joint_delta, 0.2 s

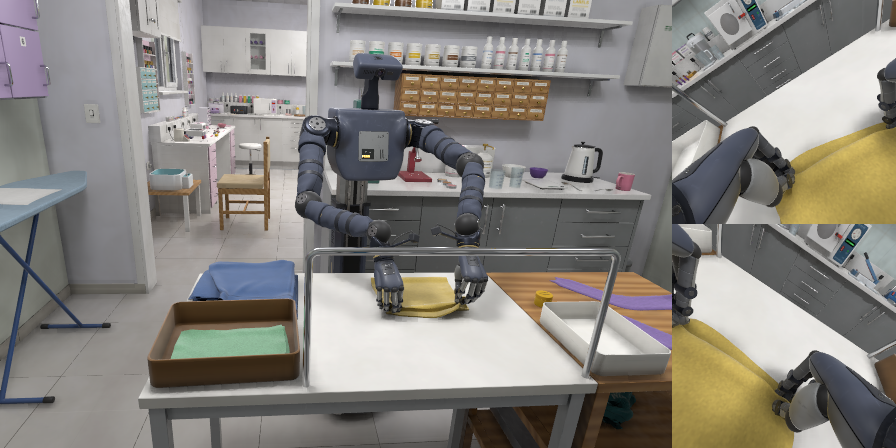R joints 45 15 -47 63 21 -59 48, 683 -125 18, -1 14 -99, 99 -16 -3, 2, tips 15 34 124, 20 51 126, 5 51 125, -13 47 122, -28 49 109. L joints 78 9 -113 44 81 -29 42, 725 53 45, -3 -14 -99, -99 17 0, 0, tips 16 -39 122, 20 -46 124, 4 -48 126, -13 -47 121, -28 -49 109. Torso joints 744. Base. Camera 1665 -622 614, -91 28 -31, 28 96 4

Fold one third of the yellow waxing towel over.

R498498499493499505501498t504529487i499481492m500490496r500500500l500500500 L498498502494504499493500t502477489i498516492m501509495r500500500l500500500 B500500500
